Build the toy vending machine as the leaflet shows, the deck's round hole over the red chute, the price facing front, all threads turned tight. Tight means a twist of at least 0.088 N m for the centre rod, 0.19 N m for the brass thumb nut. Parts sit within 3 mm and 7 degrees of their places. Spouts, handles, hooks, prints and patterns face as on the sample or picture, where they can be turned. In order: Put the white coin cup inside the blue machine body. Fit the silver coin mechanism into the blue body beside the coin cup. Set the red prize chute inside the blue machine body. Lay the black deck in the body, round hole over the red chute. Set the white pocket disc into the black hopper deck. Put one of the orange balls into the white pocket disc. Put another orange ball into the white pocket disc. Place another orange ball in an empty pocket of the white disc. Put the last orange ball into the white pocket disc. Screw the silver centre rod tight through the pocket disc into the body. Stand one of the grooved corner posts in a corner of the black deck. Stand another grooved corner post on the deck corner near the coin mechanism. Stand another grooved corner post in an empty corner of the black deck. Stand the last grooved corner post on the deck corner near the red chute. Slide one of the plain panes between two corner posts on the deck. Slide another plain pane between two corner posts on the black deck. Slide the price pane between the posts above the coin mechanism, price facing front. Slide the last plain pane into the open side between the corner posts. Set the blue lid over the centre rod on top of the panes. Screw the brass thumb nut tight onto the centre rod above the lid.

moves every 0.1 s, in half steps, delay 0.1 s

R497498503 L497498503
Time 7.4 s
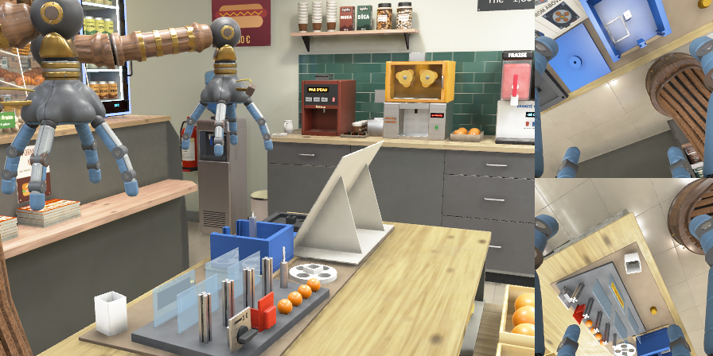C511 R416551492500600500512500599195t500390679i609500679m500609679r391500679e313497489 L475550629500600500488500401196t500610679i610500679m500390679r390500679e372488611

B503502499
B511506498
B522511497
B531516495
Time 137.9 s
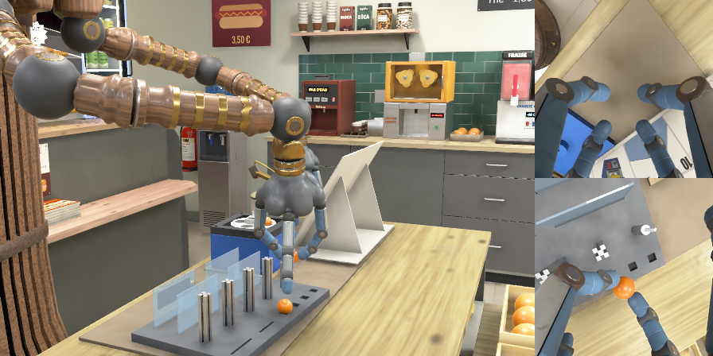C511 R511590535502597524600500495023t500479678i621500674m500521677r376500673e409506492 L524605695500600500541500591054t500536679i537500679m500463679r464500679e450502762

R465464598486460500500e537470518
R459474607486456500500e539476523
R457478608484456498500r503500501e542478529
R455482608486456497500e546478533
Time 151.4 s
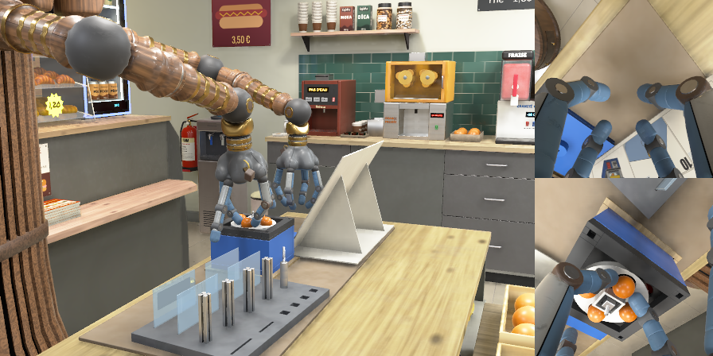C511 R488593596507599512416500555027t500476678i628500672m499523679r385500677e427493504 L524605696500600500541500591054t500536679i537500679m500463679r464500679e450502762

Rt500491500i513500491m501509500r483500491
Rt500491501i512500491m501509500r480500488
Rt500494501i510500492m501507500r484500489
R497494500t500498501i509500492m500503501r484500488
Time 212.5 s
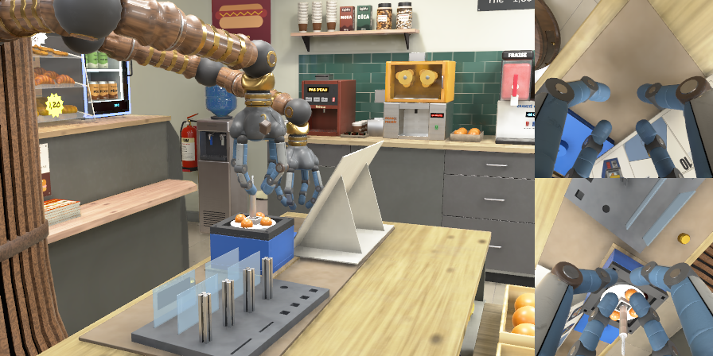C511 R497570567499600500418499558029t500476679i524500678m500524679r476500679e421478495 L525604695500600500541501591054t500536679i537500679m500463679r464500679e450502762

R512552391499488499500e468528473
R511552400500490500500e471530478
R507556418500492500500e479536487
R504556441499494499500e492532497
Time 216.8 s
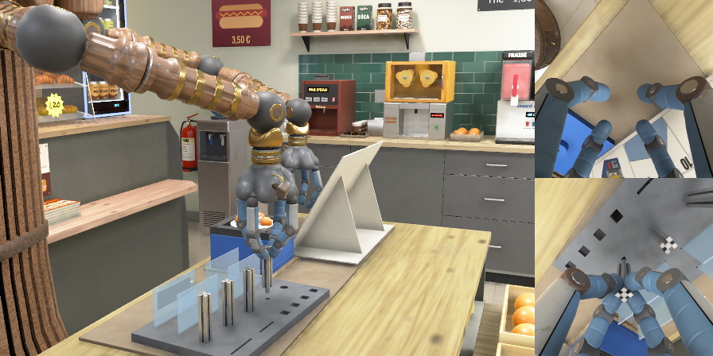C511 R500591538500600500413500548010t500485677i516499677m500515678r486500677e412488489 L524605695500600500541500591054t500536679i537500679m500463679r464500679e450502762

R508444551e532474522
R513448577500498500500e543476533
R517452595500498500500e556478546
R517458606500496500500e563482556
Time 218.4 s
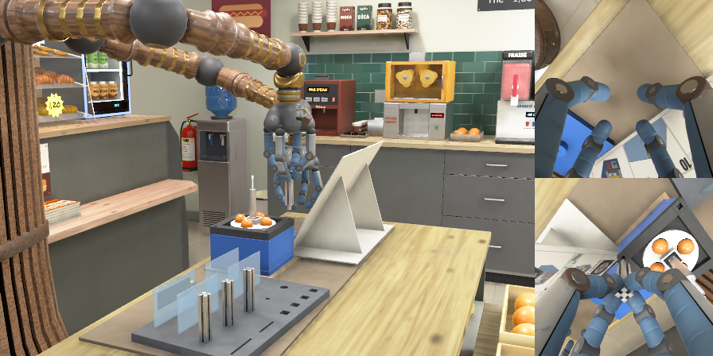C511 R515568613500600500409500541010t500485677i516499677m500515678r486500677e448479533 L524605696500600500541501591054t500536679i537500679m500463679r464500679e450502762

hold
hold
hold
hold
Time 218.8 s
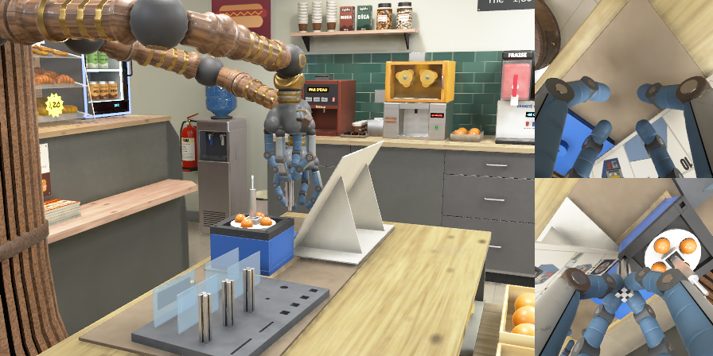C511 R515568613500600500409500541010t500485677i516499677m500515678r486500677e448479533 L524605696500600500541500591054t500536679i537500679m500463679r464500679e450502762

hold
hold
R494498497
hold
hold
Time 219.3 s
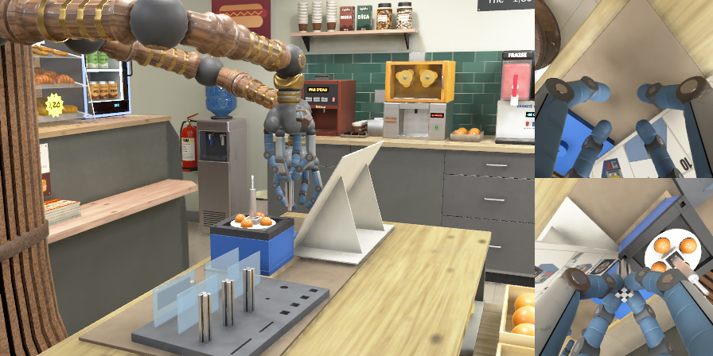C511 R515568613500600500409500541010t500485677i516499677m500515678r486500677e448479533 L524605696500600500541501591054t500536679i537500679m500463679r464500679e450502762

R497498497m498477485r523499485
hold
R497500497
R496500496
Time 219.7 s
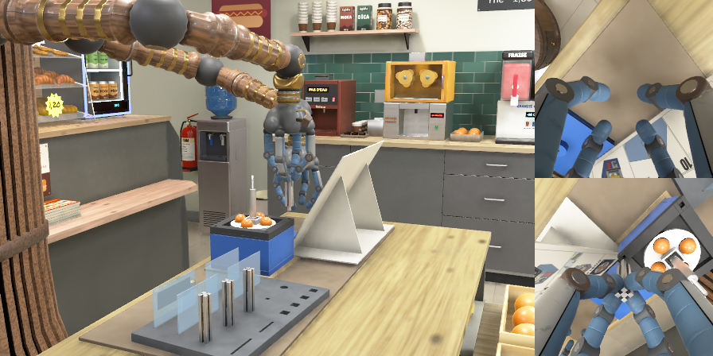C511 R515568613500600500409500541010t500485677i516500677m500515678r486500678e448479533 L524605696500600500541501591054t500536679i537500679m500463679r464500679e450502762

R496502496
R496506496
R496510499
R497510500
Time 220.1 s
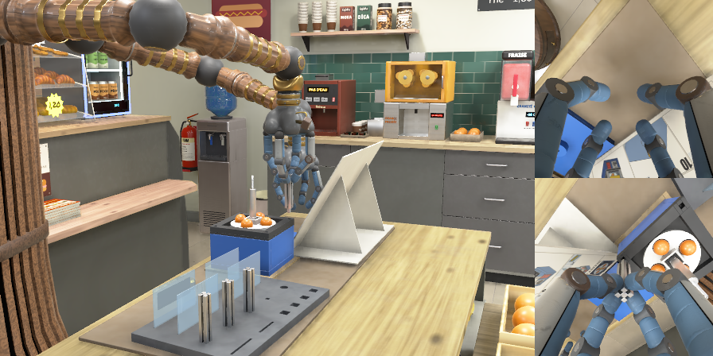C511 R514570612500600500409500541010t500485677i516500677m500515678r486500678e448480533 L524605696500600500541500591054t500536679i537500679m500463679r464500679e450502762

R499508499
R497508497
R496508499
R496508499
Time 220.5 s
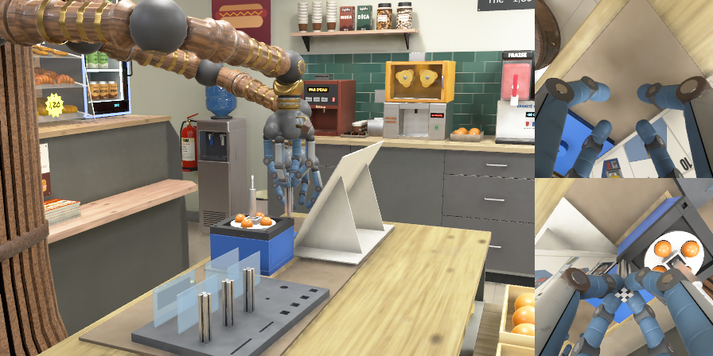C511 R514572612500600500409500541010t500485677i516500677m500515678r486500678e448482533 L524605696500600500541501591054t500536679i537500679m500463679r464500679e450502762

R499510499
R499510499
R496508499
R496508499i478499486m498477486
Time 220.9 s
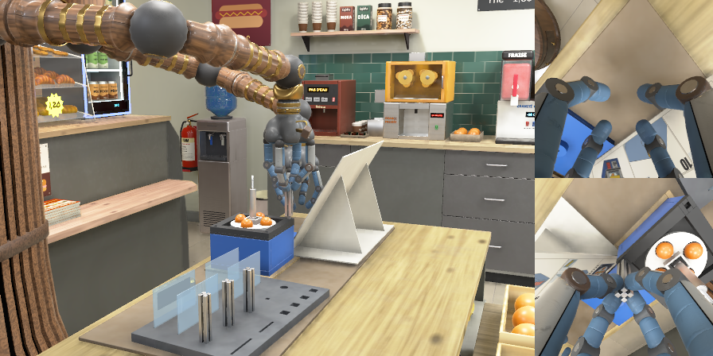C511 R514575612500600500409500541010t500485677i516500677m500515678r486500678e448484533 L524605696500600500541501591054t500536679i537500679m500463679r464500679e450502762

R497508497e504502510
R497504497
hold
hold
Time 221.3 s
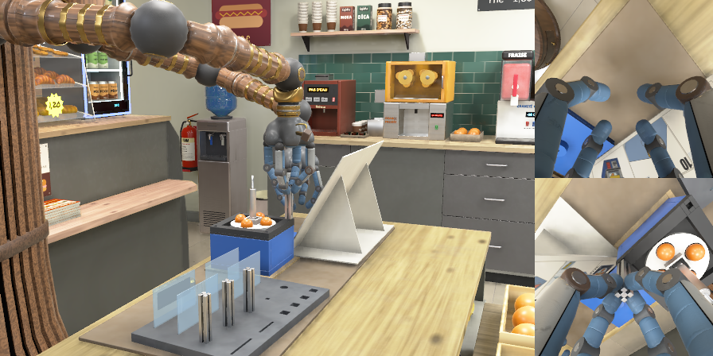C511 R514576612500600500409500541010t500485677i516499677m500515678r486500678e448483534 L524605696500600500541501591054t500536679i537500679m500463679r464500679e450502762

Rt500514492i480500488m498480488r521499487
Rt500507497i491500495m499491495r510500495
Rt500499500i501500500m500501500r499500500
hold
Rt500498500i501500500m500501500r499500500
Rt500498499i502500499m500502499r498500499
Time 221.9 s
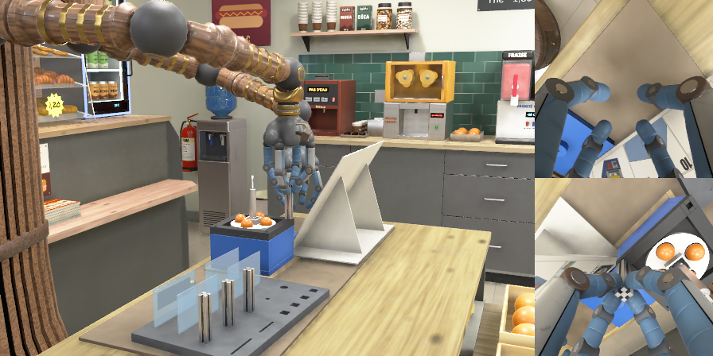C511 R514576612500600500409500541014t500483678i517499678m500517678r483500678e448483534 L524605696500600500541501591054t500536679i537500679m500463679r464500679e450502762

Rt500496499i504500499m500504499r496500499
Rt500494500i507500500m500507500r493500500
Rt500495501i505501501m500506501
hold
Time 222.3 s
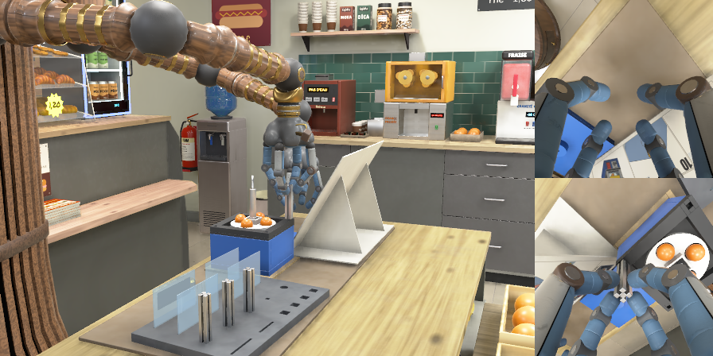C511 R514576612500600500409500541026t500477678i523499677m500522678r478500678e448483534 L524605696500600500541501591054t500536679i537500679m500463679r464500679e450502762

Ri501501501r498500501
R497488497
R497476497
R496464493
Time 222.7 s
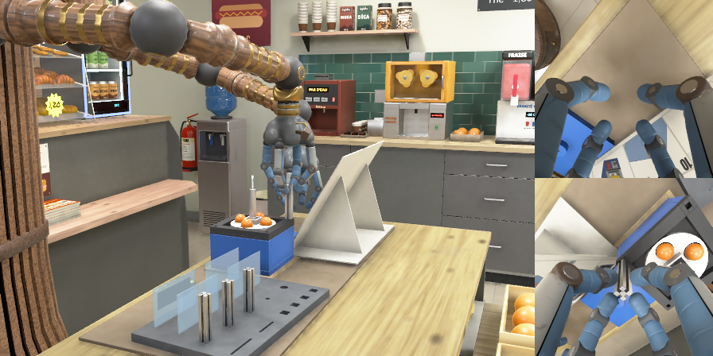C511 R514574612500600500409500541028t500476678i524500678m500524678r476500679e448482533 L524605696500600500541501591054t500536679i537500679m500463679r464500679e450502762

R493458487
R489460469
R485470445500502500500e484484463
R477486419e473488443
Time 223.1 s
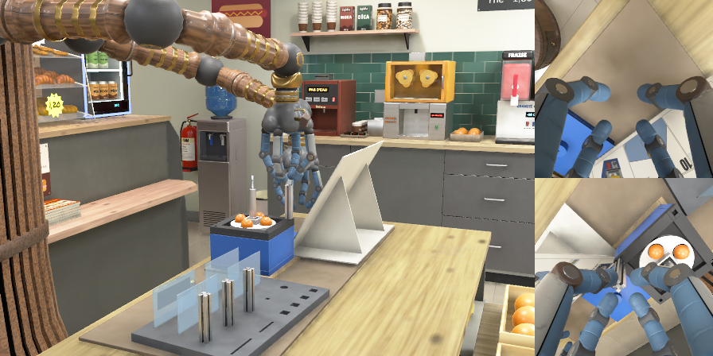C511 R513566605501600500409501542028t500476678i524500678m500524678r476500679e445478526 L524605696500600500541501591054t500536679i537500679m500463679r464500679e450502762

R473502401500504500500e461498432 Le506506492
R472514391e454506427
R471520389501502501500e452510433
R468530389500502503500e450518434 Le504506490
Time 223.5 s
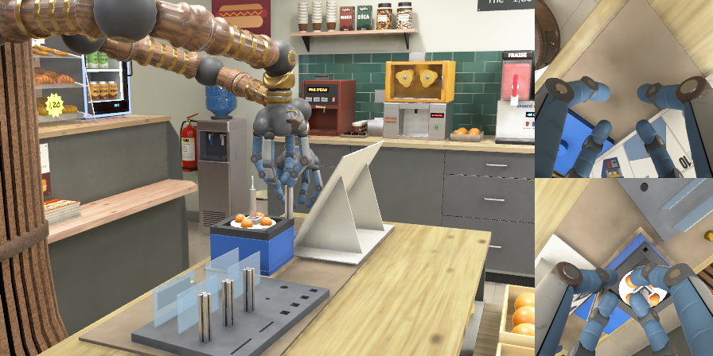C511 R507569582500600500410500544028t500476678i524500678m500524678r476500679e434478509 L524605695499600500541501591054t500536679i537500679m500463679r464500679e450502762

R471528389499504501500e450512440
R471532389e449518444
R472526391500502500500e444514445
R471530389500504500500e443518450
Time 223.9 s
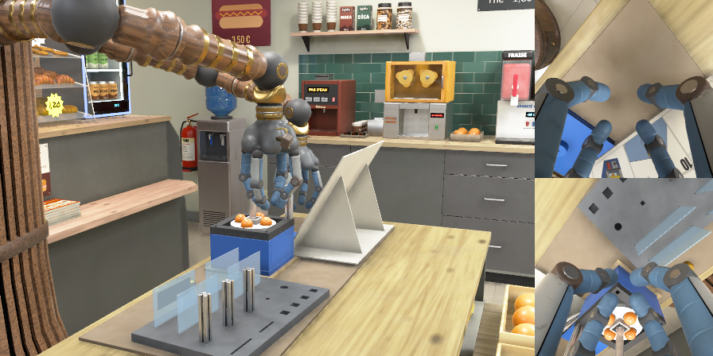C511 R501575558500600500411500546028t500476678i524500678m500524678r476500679e420480495 L525605696500600500541500591054t500536679i537500679m500463679r464500679e449502762

R469534391e446518455
R472532394499502499500e448516461
R472534396497502500500e450514465
R475534408499504501500e458518474
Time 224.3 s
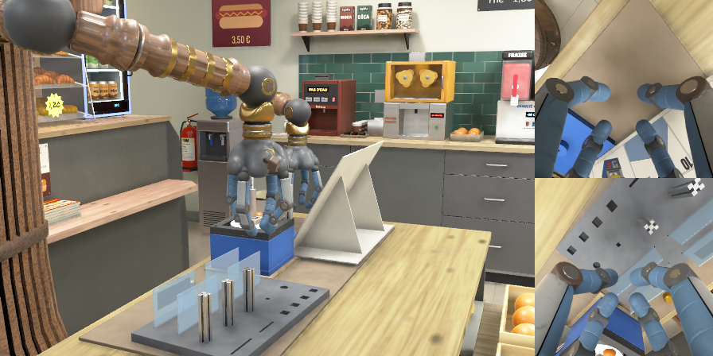C511 R495583534500600500412500548028t500476678i524500678m500524678r476500679e407483484 L524605695500600500541500591054t500536679i537500679m500463679r464500679e449503762

R479536423e469522483
R484536446e479520490
R489536466
R496534484
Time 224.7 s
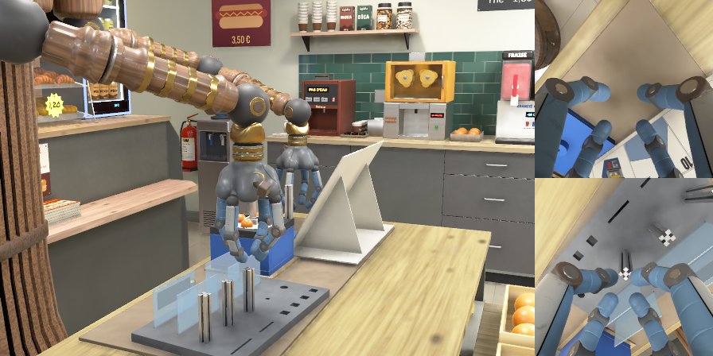C511 R491592521500600500413500549028t500476678i524500678m500524678r476500679e400487481 L524605695500600500541500591054t500536679i537500679m500463679r464500679e450503762

R496534496
R496528501
R499522501
R499514501
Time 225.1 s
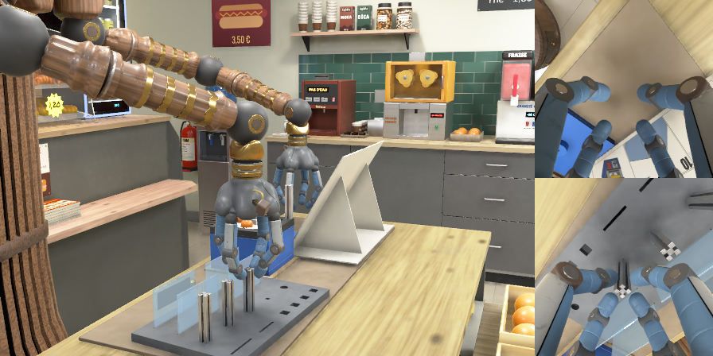C511 R491599520499600500413500549028t500476678i524500678m500524678r476500679e401492482 L524605695500600500541500591054t500536679i537500679m500463679r464500679e450503762

hold
hold
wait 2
R499498501
R499498504
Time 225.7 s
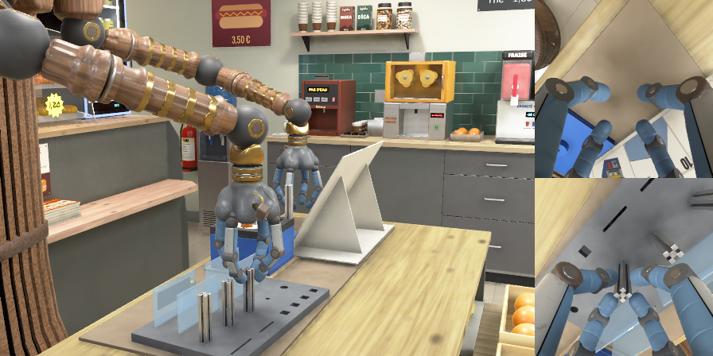C511 R491599520500600500413500549028t500476678i524500678m500524678r476500679e401492482 L524605695500600500541500591054t500536679i537500679m500463679r464500679e450503762

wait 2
Rr501500500
Rt500506500i494500500m500495500r506500500
Rt500511500i489500500m500489500r512500500
Ri489500500m500489500
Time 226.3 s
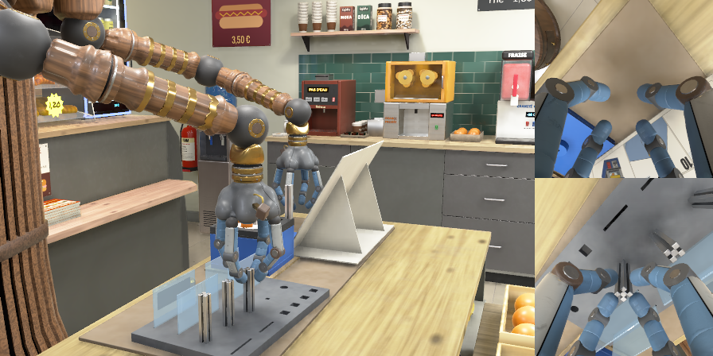C511 R491599520500600500413500549023t500479679i522500679m500522679r478500679e401492482 L524605695500600500541500591054t500536679i537500679m500463679r464500679e450503762

Rt500503498i494500497m500494497r507500497
Rt500507495i488500492m500487492r513500492
Rt500513491i480500486m500480486r521500486
R499488501t500515491i479500487m500479487r521500486
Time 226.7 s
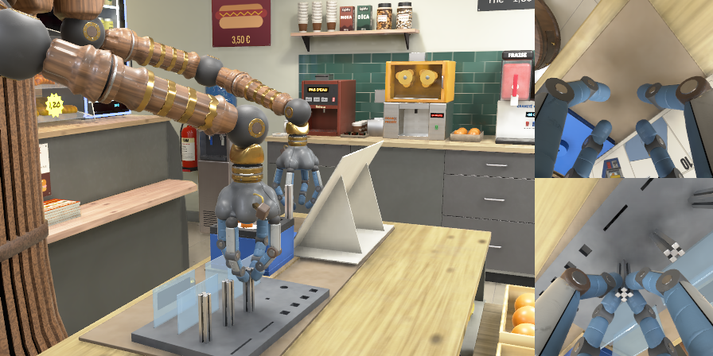C511 R491600520500600500413500549012t500484678i516500678m500516678r484500678e401492482 L524605695500600500541500591054t500536679i537500679m500463679r464500679e450503762

R499474501r521500486e507484502
R497456500i479500487r521500486e504474499
R497440500m500479487r522500486e503470497
R496430507500504500500t500515491i478500486e503466497
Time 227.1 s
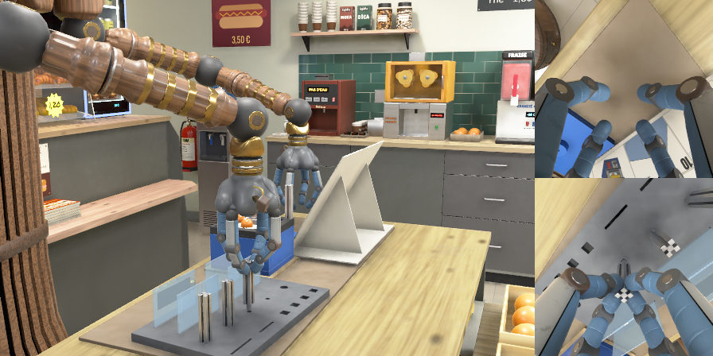C511 R491593520500600500413500549011t500485677i515500677m500515677r485500678e400486481 L524605695500600500541500591054t500536679i537500679m500463679r464500679e450503762

R491428517500508500500m500478486r523500485e499464496
R482430537500516500500e500462497
R471434562501524501500
R465444584501532501500
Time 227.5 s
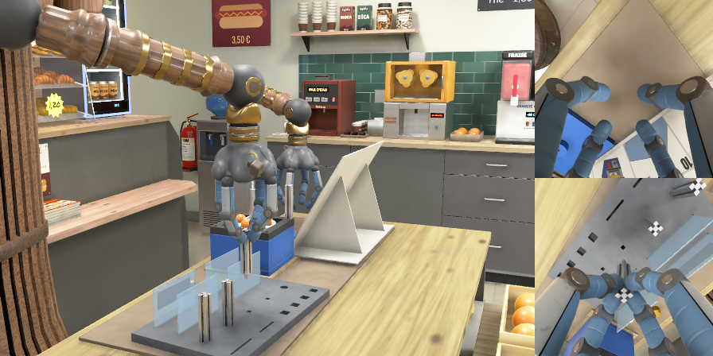C511 R488577526500600500418501557010t500485677i515500677m500515677r485500678e399478479 L524605695500600500541500591054t500536679i537500679m500463679r464500679e450503762

R462456598500540500500e524484513
R464468610500544500500e539490523
R467476613501546501500e549496530
R473484613501546501500e557500536
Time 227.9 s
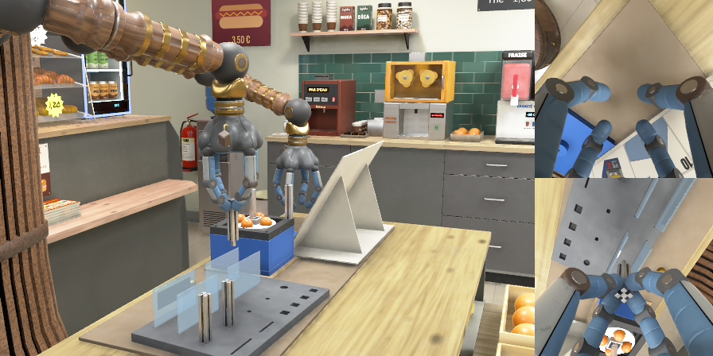C511 R481568549501600499439501579010t500485677i515500677m500515677r485500678e405474483 L524605695500600500541500591054t500536679i537500679m500463679r464500679e450503762

R477486614501546501500e562506543
R483486617501546501500e569510551
R488488617501546501500e573514560
R494490617501548501500e575516569
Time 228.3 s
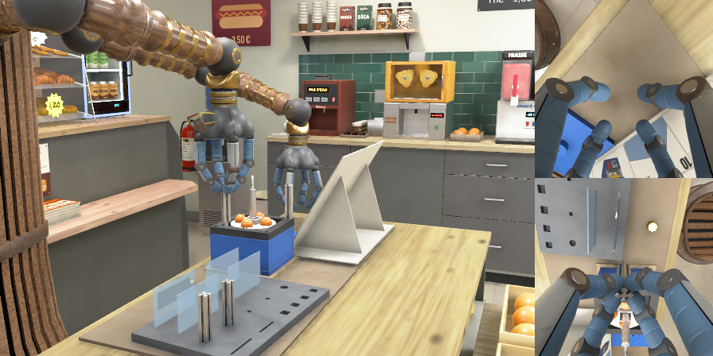C511 R477566574500600499471501596010t500485677i515500677m500515677r485500678e419475493 L524605695500600500541500591054t500536679i537500679m500463679r464500679e450503762

R500490617500548500500e575512575
R504496616500546500500e574518582
R510494616503546500500e568516584
R514498609503544500500e562516587
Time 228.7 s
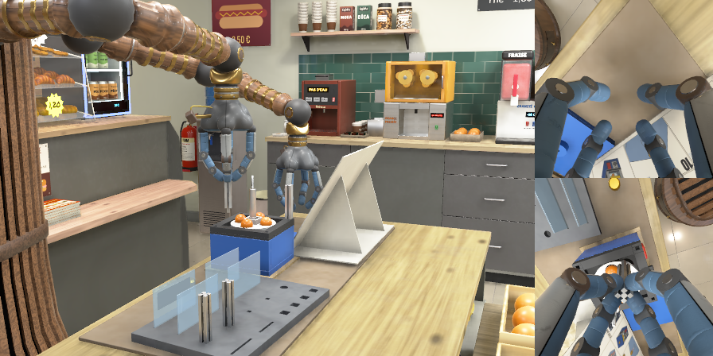C511 R478564601499600499507501600010t500485677i515500677m500515677r485500678e435478511 L524605696500600500541500591054t500536679i537500679m500463679r464500679e450503762

R517504601501540499500e555516586
R517506587501534499500
R515508567501528499500
R509510544501518499500
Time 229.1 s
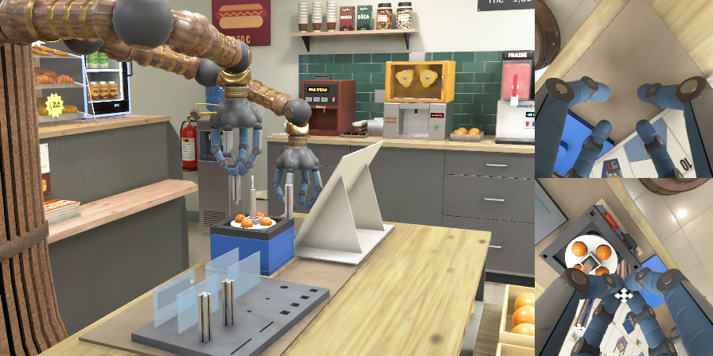C511 R482565622499600499535501594010t500485677i515500677m500515677r485500678e445481528 L525605696500600500541501591054t500536679i537500679m500463679r464500679e450503762

R504512521501508499500
R500510506501504499500
hold
hold
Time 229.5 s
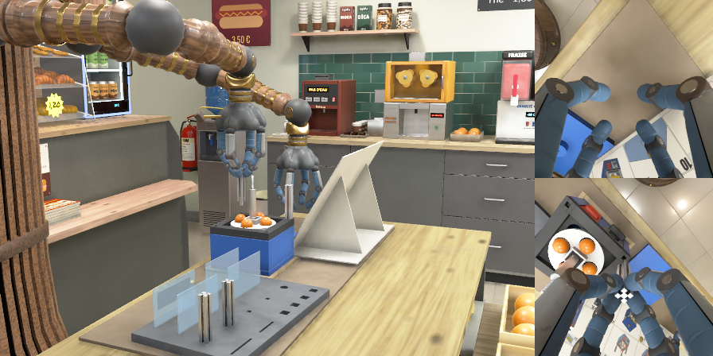C511 R484568627499600500542501591010t500485677i515500677m500515677r485500678e447483531 L524605696500600500541500591054t500536679i537500679m500463679r464500679e450503762

hold
hold
Rm499478486r522499486
hold
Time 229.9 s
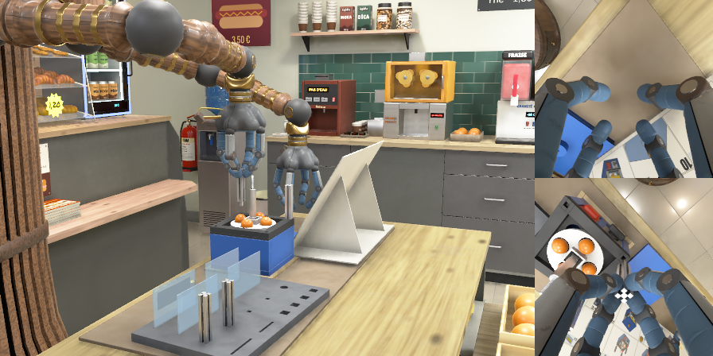C511 R484568627499600500542500591010t500485677i515500677m500515677r485500678e447483531 L524605696500600500541501591054t500536679i537500679m500463679r464500679e450503762

R496498496
hold
R497498497
hold
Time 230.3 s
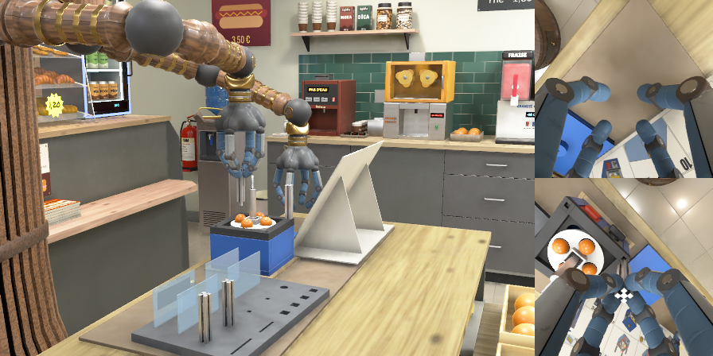C511 R483568627499600500542500591010t500485677i515500677m500515677r485500678e446483530 L524605696500600500541501591054t500536679i537500679m500463679r464500679e450503762

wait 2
R497500497
R497502497
R497506497
R497508497
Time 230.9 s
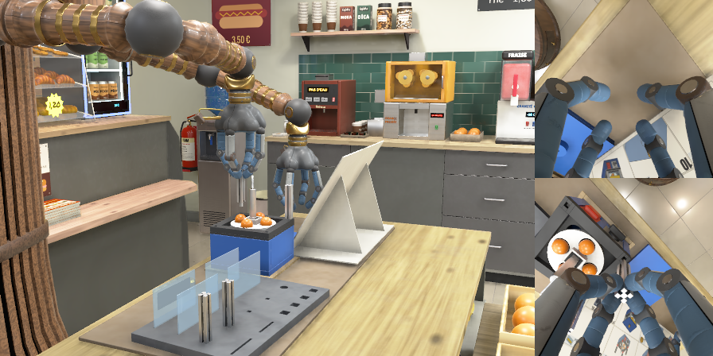C511 R483569627499600500542500591010t500485677i515500677m500515677r485500678e446484530 L524605696500600500541501591054t500536679i537500679m500463679r464500679e450503762

R496510499
R496510499e501504504
R499508499e501504504
R499508499e501504504
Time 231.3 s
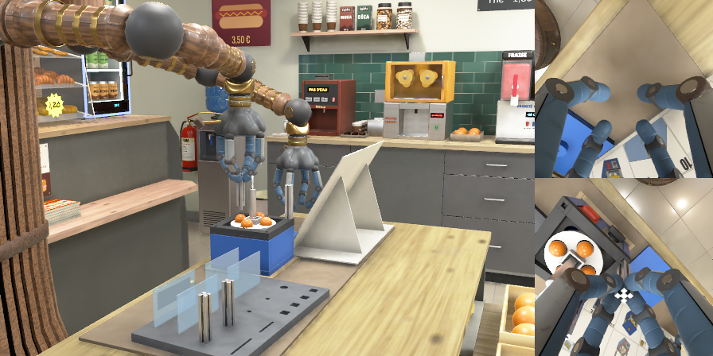C511 R484571627499600500542500591010t500485677i515500677m500515677r485500678e446484531 L524605696500600500541501591054t500536679i537500679m500463679r464500679e450503762

R496510499
R497510497
R497510497
R497508497
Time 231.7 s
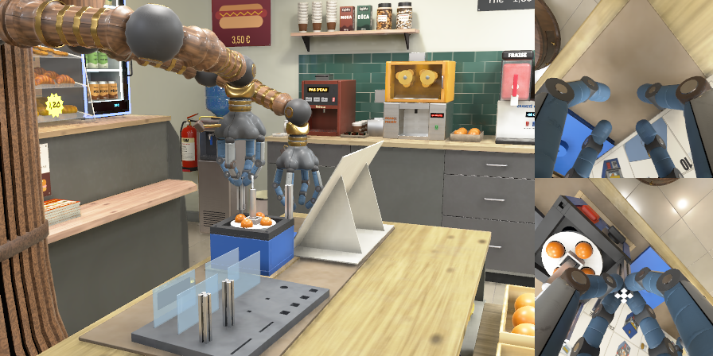C511 R483574627499600500542500591010t500485677i515500677m500515677r485500678e446486531 L524605696500600500541501591054t500536679i537500679m500463679r464500679e450503762

R496508499
R497510500
R499506499
R497502497
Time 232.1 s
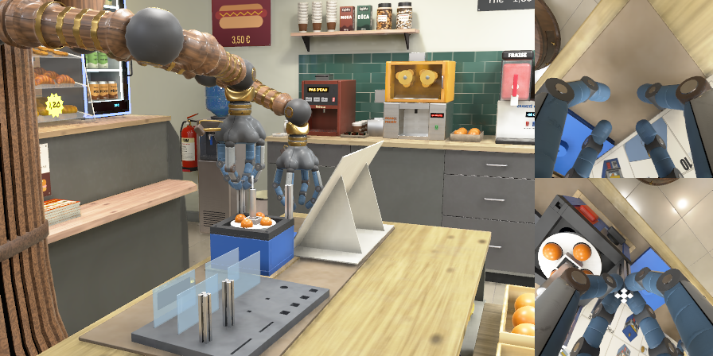C511 R483576627499600500542500591010t500485677i515500677m500515677r485500678e446487531 L524605696500600500541501591054t500536679i537500679m500463679r464500679e450503762

hold
Rt500516490i478499486
Ri479499487m499479487r521499486
Rt500507496i490499494m500490494r511499494
Rt500499500i500501500m500499500r500500501
Ri501500500m500501500r499500500
Rt500498500i501500500m500502500r499500500
Ri502500499m500502499r498500499
